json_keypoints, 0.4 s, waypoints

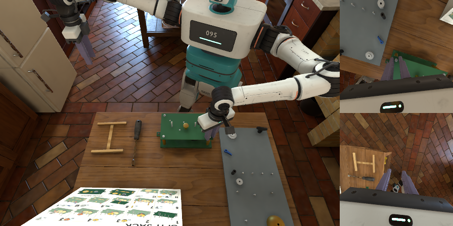R 450 -441 280, 0 0 -100, -88 -48 0, 40. L 458 163 100, 0 0 -100, 82 -58 0, 18. Base. Camera 844 210 812, -47 -30 -83, -49 87 -3
{"right": {"points": [450.2, -441.3, 400.1, 476.7, -426.9, 280.1, 424.0, -455.4, 280.0]}, "left": {"points": [458.6, 163.0, 219.6, 474.0, 152.0, 99.6, 442.9, 173.9, 99.6]}, "base": [0.0, 0.0, 0.000]}

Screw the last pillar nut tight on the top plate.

{"right": {"points": [449.9, -441.4, 399.7, 476.3, -427.1, 279.7, 423.6, -455.6, 279.7]}, "left": {"points": [458.2, 163.3, 219.8, 467.9, 162.5, 99.8, 447.9, 163.6, 99.9]}}
